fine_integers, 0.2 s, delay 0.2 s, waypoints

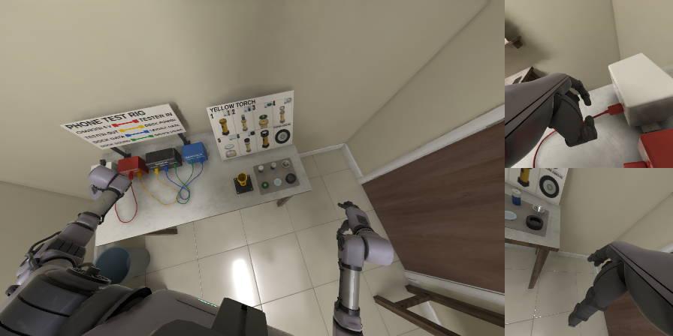R 382 -325 132, 0 0 -100, 100 0 0, 96, tips 15 -12 123, 26 105 124, 5 106 125, -16 106 122, -40 102 103. L 205 749 59, 15 13 -98, 70 -71 1, 9, tips 15 -31 108, 23 -65 110, 5 -44 68, -12 -41 60, -27 -38 54. Base. Head 17 69. Camera 213 17 876, 35 11 -93, 30 -96 0
38223,-32521,13169,-22190,-22196,-4,9600,1502,-1199,12308,2592,10543,12444,500,10619,12530,-1610,10619,12174,-3972,10202,10318,20519,74942,5899,-28341,-11605,-2845,885,1481,-3060,10773,2253,-6511,10965,500,-4378,6783,-1153,-4115,6017,-2733,-3843,5382,0,0,0,3002,11981

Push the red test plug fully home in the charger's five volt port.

38280,-32541,13220,-22255,-22131,-39,9600,1500,-1194,12310,2592,10539,12445,500,10616,12531,-1610,10615,12175,-3972,10200,10320,20005,74564,6098,-28395,-11633,-2816,1029,1520,-2811,10819,2245,-6652,10947,500,-4378,7383,-1153,-4015,6517,-2733,-3743,5882,-6,-5,4,2866,11859
